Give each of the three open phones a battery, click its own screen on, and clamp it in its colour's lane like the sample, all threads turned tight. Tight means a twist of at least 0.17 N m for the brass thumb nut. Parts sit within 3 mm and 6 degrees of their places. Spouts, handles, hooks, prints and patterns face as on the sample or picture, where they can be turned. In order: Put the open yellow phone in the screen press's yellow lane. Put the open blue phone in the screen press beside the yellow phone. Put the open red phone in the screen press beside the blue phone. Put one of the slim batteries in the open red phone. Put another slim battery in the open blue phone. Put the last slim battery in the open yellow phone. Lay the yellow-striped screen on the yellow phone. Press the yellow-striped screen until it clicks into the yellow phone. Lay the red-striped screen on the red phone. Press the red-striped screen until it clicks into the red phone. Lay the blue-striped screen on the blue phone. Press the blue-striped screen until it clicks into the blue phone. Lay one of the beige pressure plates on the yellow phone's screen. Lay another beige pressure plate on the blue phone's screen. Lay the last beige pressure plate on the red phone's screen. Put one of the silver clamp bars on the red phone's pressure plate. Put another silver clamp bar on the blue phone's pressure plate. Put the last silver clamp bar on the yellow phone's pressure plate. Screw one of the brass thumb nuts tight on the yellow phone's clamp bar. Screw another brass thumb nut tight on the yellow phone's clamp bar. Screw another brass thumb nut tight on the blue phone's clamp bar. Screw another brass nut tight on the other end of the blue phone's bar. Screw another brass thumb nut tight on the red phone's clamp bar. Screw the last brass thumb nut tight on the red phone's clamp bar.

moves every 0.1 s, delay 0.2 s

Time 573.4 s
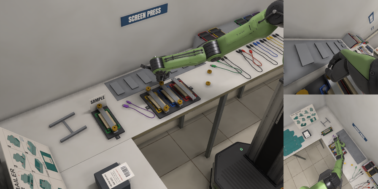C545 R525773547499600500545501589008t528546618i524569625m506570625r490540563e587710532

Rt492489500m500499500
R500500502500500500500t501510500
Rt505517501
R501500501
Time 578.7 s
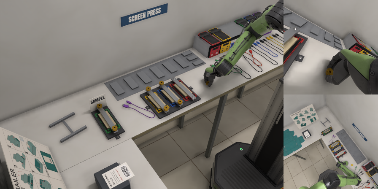C545 R596782553501600500481500598021t515529624i524565626m506565625r490540562e650707575

hold
R500499500r500501497
R500493500501500500500
R499487498502499501500
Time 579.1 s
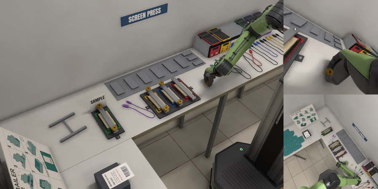C545 R596782553501600500481500598020t515529624i524564625m507564626r490540559e650707575

R495481494501493500500r500501498
R490478489500486500500
R486480485499483499500
R484485483498483499500r500502499
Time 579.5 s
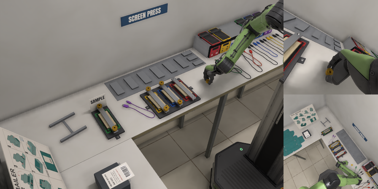C545 R594776552501600502474499597020t515529624i524564625m507564626r490542557e649705577

R483488483498483499500
R483489482499482499500
R484490482499482499500
R484490481499483499500
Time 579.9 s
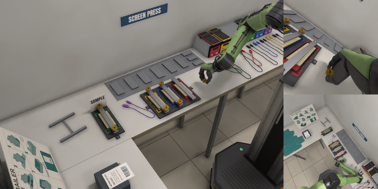C545 R587769545502600500450501586020t515529624i524564625m507564626r490543555e644702579

R485490481499483500500
R485491480499482500500
R485492480499482500500
R486492480499483501500
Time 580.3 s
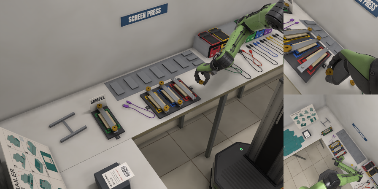C545 R580765536504600499428503570020t515529624i524564625m507564626r490544555e640702579

R486491479500483501500
R487491479500483501500
R488492479500483502500
R488492480500483502500
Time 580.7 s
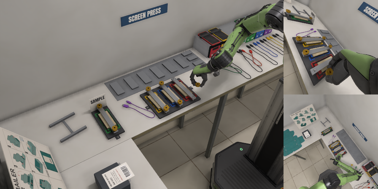C545 R573761527503600500412503548020t515529624i524564625m507564626r490544555e637704577

R490494484501486502500
R494496488500491502500
R497497493500495501500
hold
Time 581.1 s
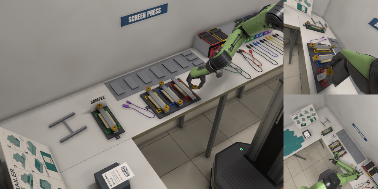C545 R568758520500600501404500527020t515529624i524564625m507564626r490544555e635707574

hold
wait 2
R500501500
R500505500e500505501
R500513500e500513501
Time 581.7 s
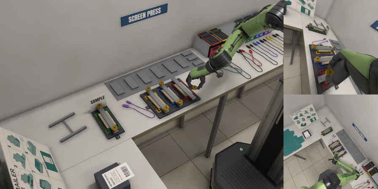C545 R568758519499600501403499524020t515529624i524564625m507564626r490544555e635708574

R501520500e500519500
R501522500e501522500
R500520499e500521500
R500513499e499515500
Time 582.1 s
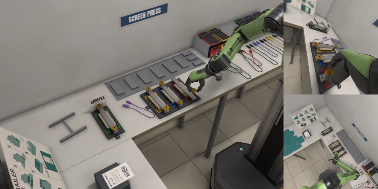C545 R568764519500600501403499525020t515529624i524564625m507564626r490544555e635713574

hold
hold
R500500500
hold
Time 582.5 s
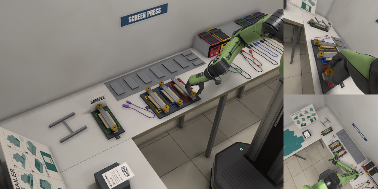C545 R568769519499600501403499525020t515529624i524564625m507564626r490544555e635719574

hold
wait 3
R501502501
R501505501
R500507501500500499500
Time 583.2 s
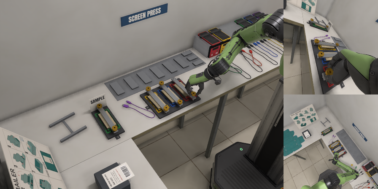C545 R568769519499600501403499525020t515529624i524564625m507564626r490544555e635719574

R500506500
R500504500
R500503500
R500502500500500500500
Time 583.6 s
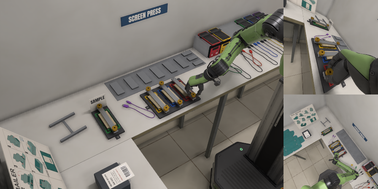C545 R568772519501600501403500525020t515529624i524564625m507564626r490544555e636720573

hold
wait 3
R500500500499508499500
R500501500498515498500t501509498i500497499m499495498
R500501500497517497500t500503500i500499500m500498500
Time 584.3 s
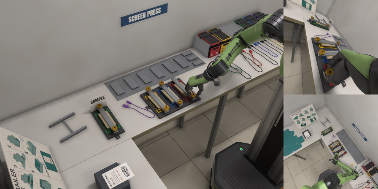C545 R568772519501600501403501524020t515529624i524564625m507564626r490544555e637720573

R500500500497516498500t500499500i500501500m500501500
R499501500498505500500t500498500i500502500m500502500
R498501500499494503500t501496500i500503500m500503500
R496500497500489503500t500496500i500505500m500504500
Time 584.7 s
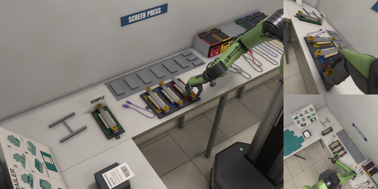C545 R568772519504600496411505546022t515528625i524565625m506565626r490544555e636725568

R493500494501489503500t500494500i500506500m500506500r500498504
R488499491501490503500r500499505
R484499492501491503500t500498499r500499505
R480500499503493504500r500499506
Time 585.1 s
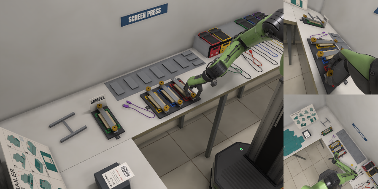C545 R566773518500600496406502535031t515523625i524569625m506570626r490543556e636723570

R478499509504495504500
R488499520504499503500t499501500r500499504
R503500527502501502500r500499503
R518501520500500500500
